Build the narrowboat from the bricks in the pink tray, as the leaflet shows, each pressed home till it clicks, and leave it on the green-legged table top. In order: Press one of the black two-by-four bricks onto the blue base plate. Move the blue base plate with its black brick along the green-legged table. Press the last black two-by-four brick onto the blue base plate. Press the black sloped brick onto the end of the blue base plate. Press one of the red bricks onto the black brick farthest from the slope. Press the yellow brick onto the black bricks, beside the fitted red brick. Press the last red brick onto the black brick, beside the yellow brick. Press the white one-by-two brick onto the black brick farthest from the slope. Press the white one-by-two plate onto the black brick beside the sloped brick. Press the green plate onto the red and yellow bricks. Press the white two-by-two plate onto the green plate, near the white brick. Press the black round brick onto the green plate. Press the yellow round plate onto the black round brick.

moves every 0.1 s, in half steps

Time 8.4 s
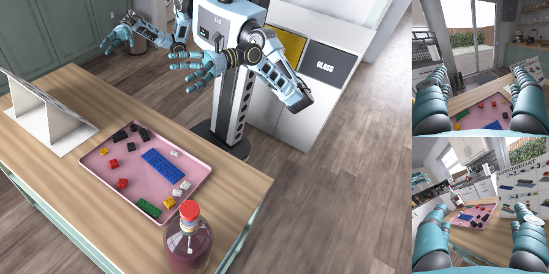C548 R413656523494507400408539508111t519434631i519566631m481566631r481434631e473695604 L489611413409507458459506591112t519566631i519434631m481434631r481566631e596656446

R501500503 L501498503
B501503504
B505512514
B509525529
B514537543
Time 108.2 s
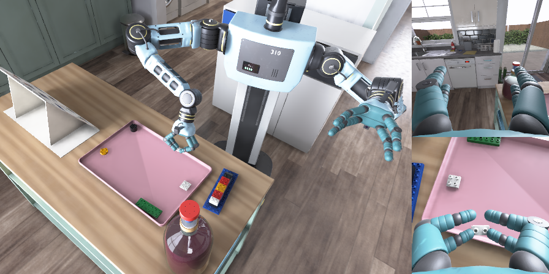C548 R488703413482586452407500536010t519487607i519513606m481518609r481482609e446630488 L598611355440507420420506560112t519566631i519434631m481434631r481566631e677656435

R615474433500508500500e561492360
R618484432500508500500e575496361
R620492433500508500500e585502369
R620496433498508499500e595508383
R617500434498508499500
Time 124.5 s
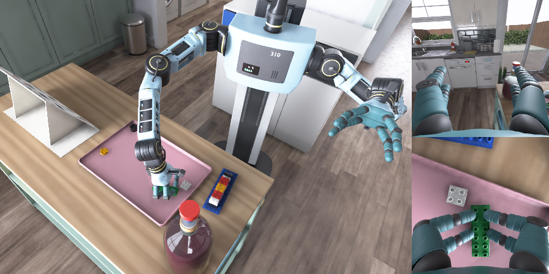C548 R481714378530595492473500404010t519486607i519512607m481518609r481482609e465639456 L598611355440507420420506560112t519566631i519434631m481434631r481566631e678656434

hold
hold
hold
hold
R508476501500508500500
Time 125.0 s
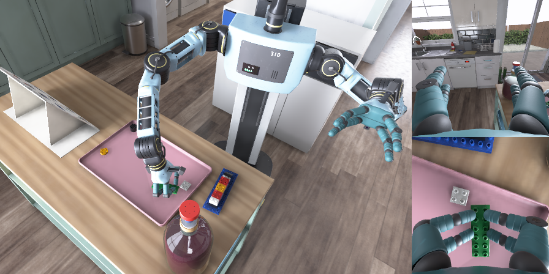C548 R481712378530595492473500404010t519486607i519512607m481518609r481482609e465638457 L598611355440507420420506560112t519566631i519434631m481434631r481566631e677656434

R520454499500520500500
R536442496500538500500
R551448493500556500500
R563462491500570500500e494458506 Le499498497
R570474489498576499500e500460500
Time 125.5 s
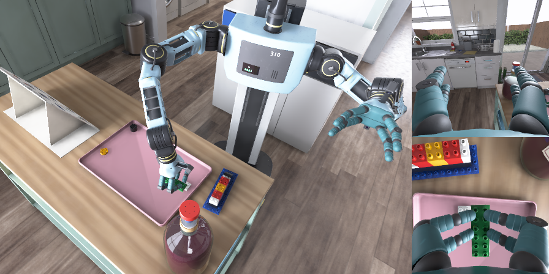C548 R490702376525595483443500418010t519486607i519512607m481518609r481482609e462632459 L598611355440507420420506560112t519566631i519434631m481434631r481566631e677656434

R572484490498580499500e510462491
R570490493498582499500e519460483
R570494495501582498500e527464478
R568496495501582498500
R567496497501582498500
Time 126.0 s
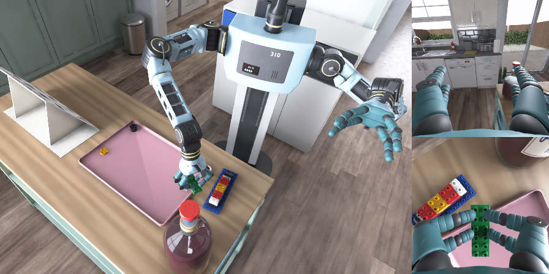C548 R504701374512595472408500461010t519486607i519512607m481518609r481482609e466624456 L598611355440507420420506560112t519566631i519434631m481434631r481566631e677657434

R567498497498582499500
R566500498498582499500
R566502500498582499500
R563504502500580500500
R561506503500578500500
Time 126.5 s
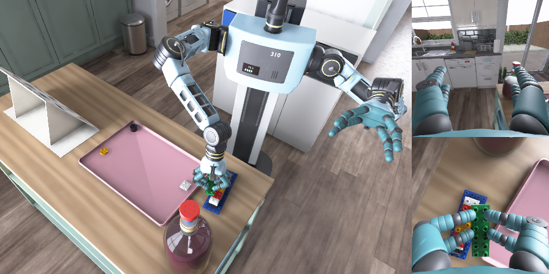C548 R517701373495595470401500516010t519486607i519512607m481518609r481482609e477619448 L598611355440507420420506560112t519566631i519434631m481434631r481566631e677657434

R552512504500566500500
R541518504498552499500
R526514505498532499500
hold
R503502503
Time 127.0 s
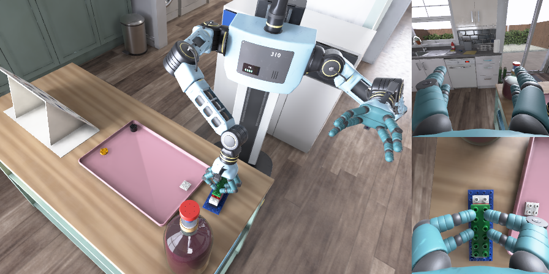C548 R523704374486595472410500544010t519486607i519512607m481518609r481482609e487620444 L599611355440507420420506560112t519566631i519434631m481434631r481566631e677656434

R499500504500502500500
hold
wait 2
R499506502503500497500
R497512501508498495500
R497516501
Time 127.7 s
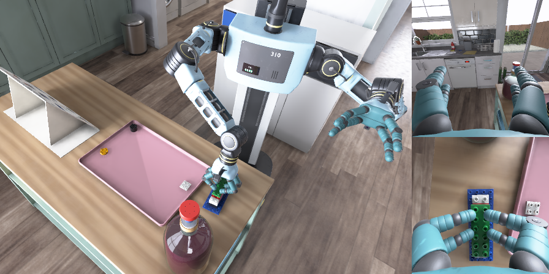C548 R523705374487596474410500544010t519486607i519512607m481518609r481482609e487621443 L599611355440507420420506560112t519566631i519434631m481434631r481566631e677657434

R496512501
R497508501
R497504501
R499502502
R501502503
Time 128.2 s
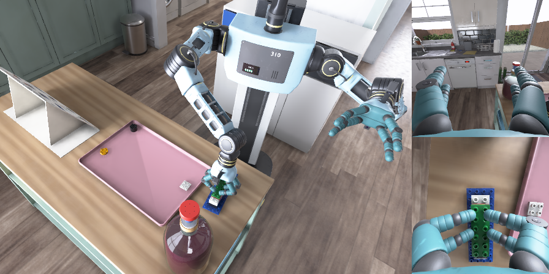C548 R523707374489596476410500543010t519486607i519512607m481518609r481482609e487622443 L599611355440507420420506560112t519566631i519434631m481434631r481566631e677656434

R501502504
R500504506
R498504506
R496504505
R497508503
R497514501
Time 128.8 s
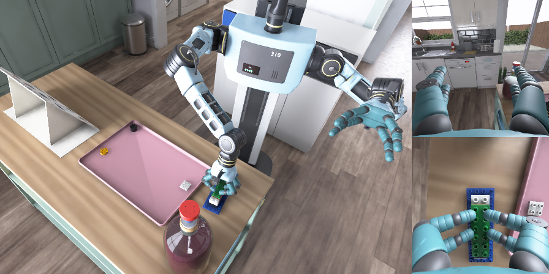C548 R523707374489596476410501543010t519486607i519512607m481518609r481482609e487622443 L599611355440507420420506560112t519566631i519434631m481434631r481566631e677657434

R499520502
R499528502
R499534502
R499540502
Rm500494500
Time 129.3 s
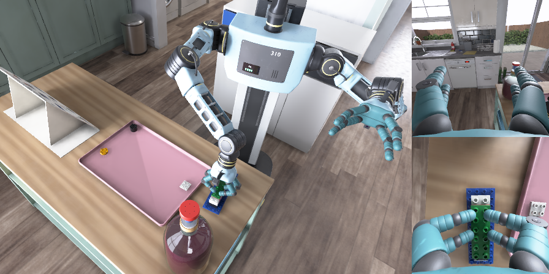C548 R523708374489597476410501544010t519486607i519512607m481519606r481482606e487624443 L599611355440507420420506560112t519566631i519434631m481434631r481566631e677656434

R499530504r500505500
R497518503m500494501
R499508504e503492499
R499500504
R499496504
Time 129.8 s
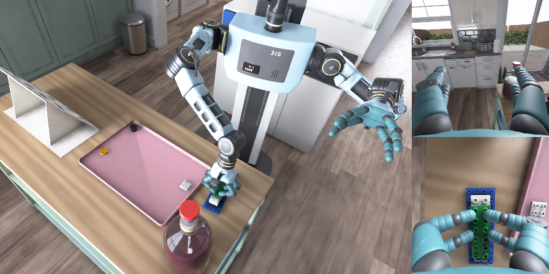C548 R523708374489597477410500543010t519486607i519512607m481519607r481482607e488623443 L599611355440507420420506560112t519566631i519434631m481434631r481566631e677656434

hold
hold
R497500501
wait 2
R499500502
R499498502t500498501i500503501m500497499r500503499
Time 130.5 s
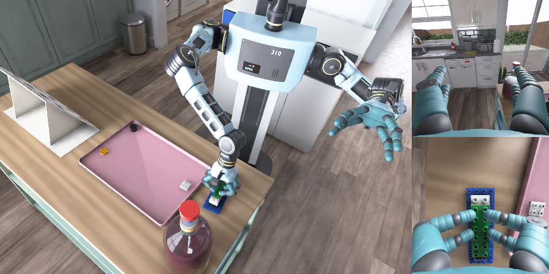C548 R523708374489596476410500543010t519486607i519512607m481518609r481482609e487622443 L599611355440507420420506560112t519566631i519434631m481434631r481566631e677656435

R499496502t500493502i500508502m500502500r500498500
R499494502t500490502i500511502m500506500r500495500
R499488502r500494500
R499480504
R499470504
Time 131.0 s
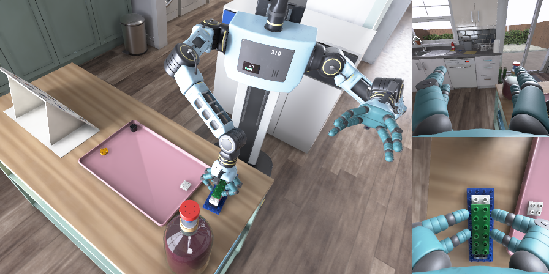C548 R523706374489596476410500543030t519476609i519523609m481524609r481476609e487621443 L598611355440507420420506560112t519566631i519434631m481434631r481566631e677656435

R497462503500498500500
R490464503500486500500
R481472506500470500500
R469480508497450501500
R461486509493436502500
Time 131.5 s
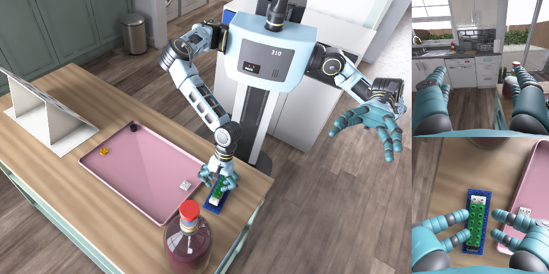C548 R520700374493596474404500527031t519476609i519523609m481524609r481476609e483618445 L599611355440507420420506560112t519566631i519434631m481434631r481566631e677656435

R455492512489426500500
R454496515487422500500
R453496517484420498500
R453498517480420497500
R455500518475422493500
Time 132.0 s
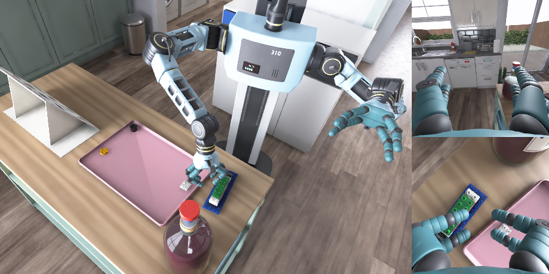C548 R512699377511593464404501473031t519476609i519524609m481524609r481476609e468619455 L598611355440507420420506560112t519566631i519434631m481434631r481566631e677656435

R455502520472424490500
R454506522471424485500
R451510523471426481500
R454518522470428477500
R455526520472434473500
